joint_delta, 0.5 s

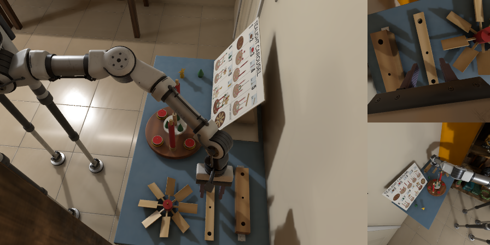R joints -23 94 118 54 -129 -60 -119, 920 -81 49, 6 -33 -94, -98 -19 1, 50. Torso joints 678. Base. Camera 909 -384 940, -15 52 -84, 96 27 0

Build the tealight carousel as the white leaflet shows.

R519473520475496525514500 B500500500
